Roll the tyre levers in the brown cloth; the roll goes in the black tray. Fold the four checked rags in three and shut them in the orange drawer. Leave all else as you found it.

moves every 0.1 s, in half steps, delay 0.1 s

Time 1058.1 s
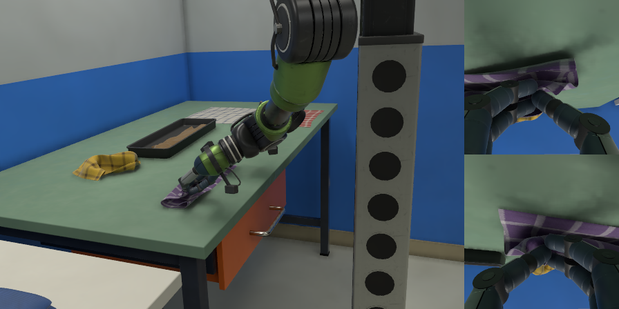C516 R490586554426566514492512401000t500501642i512512645m488512645e561503592 L467586498438566542435486425000t500499643i512487646m488487645e528497422

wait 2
R500500500 L497500503
R498500501499500498500 L493500504499500498500
R496502501499500496500 L489502505499500496500
R495502504 L485502506
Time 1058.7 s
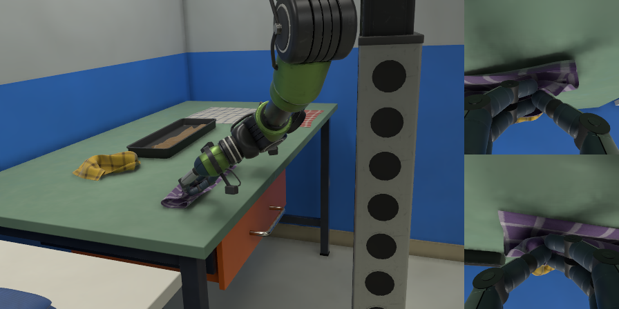C516 R490586553426566514492512401000t500501642i512512645m488512645e561503592 L467586498438566542435487425000t500499643i512487646m488487645e528497422

R495502504499500496500 L485502506499500496500
R495502504499500496500 L487502506
hold
L496500501
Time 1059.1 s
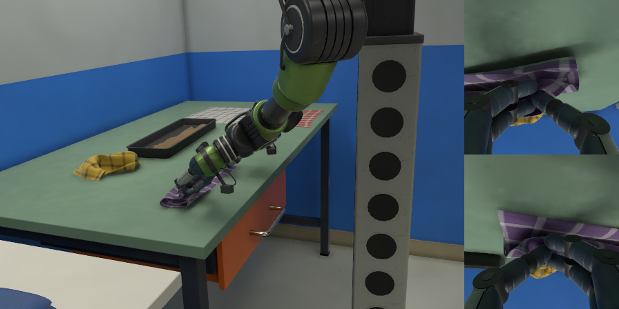C516 R489587554428568514493512401000t500501642i512512645m488512645e562503592 L465587499439568542435488425000t500499643i512487646m488487645e532498424

hold
hold
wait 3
R506500500499500496500t500506496i500495498m500492497 L503500497497500497500t500493496i500508497m500506498
R511500501496498495500t500495500i500499500m500498499 L507500494496500493500t500504500i500502499m500501500
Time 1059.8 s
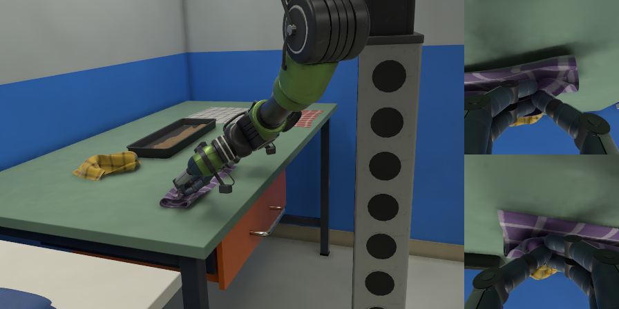C516 R489587554428568513493512401000t500501642i512512645m488512645e562503592 L464587499440568542435488425000t500499643i512487646m488487645e533498425

R517500501496498493500t500483503i500505502m500505501 L512500490495500491500t500517502i500496500m500496501
R523500500496498493500t500480503i500507502m500507501 L517500487495502491500t500521503i500494501m500494502
R524498497497500490500t500483502m500507501 L521498486498502492500t500517502i500493501
R526496497497500490500t500492501 L523496485495502491500t500508501i500496501
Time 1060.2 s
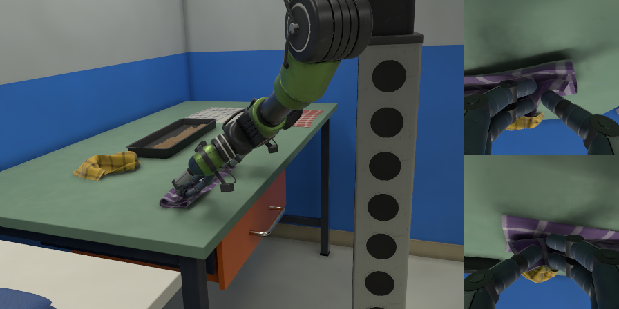C516 R492587554431572511494510401015t500485645i512516646m488516646e563502594 L466587497443572540434489426015t500515645i512483646m488483646e534497423

R524492495497500488500 L523492485495500489500
R524488495494498487500 L519488486494500487500
R518482497494498485500 L516482489494500485500
R513478500493498483500 L510478493493502483500
